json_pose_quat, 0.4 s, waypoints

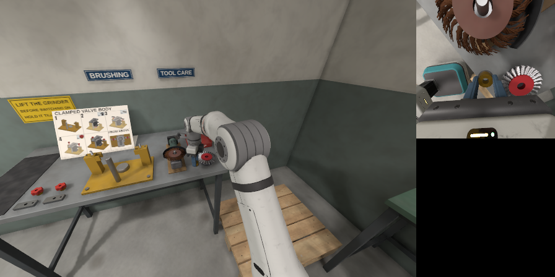R 576 310 868, -1 -1 -100, 100 -7 -1, 31. Base. Camera 13 163 1367, 85 12 -52, 14 -99 0
{"arm": {"position": [0.576, 0.310, 0.868], "rotation": [0.001, -0.731, -0.682, 0.007], "gripper": 0.031}, "base": [0.000, 0.000, 0.000]}

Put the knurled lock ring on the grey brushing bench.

{"arm": {"position": [0.576, 0.311, 0.825], "rotation": [0.001, -0.749, -0.662, 0.007], "gripper": 0.000}}
